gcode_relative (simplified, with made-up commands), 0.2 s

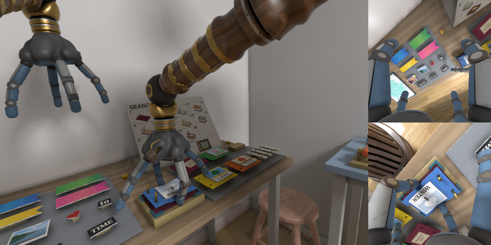R 429 265 845, 0 3 -100, 100 -3 0, 83, tips 0 -52 179, 139 0 163, 0 51 179, -139 0 162. L 623 462 1111, 5 -4 -100, 14 -99 4, 195, tips 0 110 179, 110 0 179, 0 -110 179, -110 0 179. Base. Camera 32 482 1125, 79 -58 -19, -60 -80 -8

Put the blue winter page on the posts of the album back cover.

T1 G91 G1 X0.0 Y0.0 Z0.0 A0.0 B0.0 C0.0 S86.3
T1 M100 (thumb) 0.0 -1.9 0.2
T1 M100 (middle) 0.0 3.2 0.4
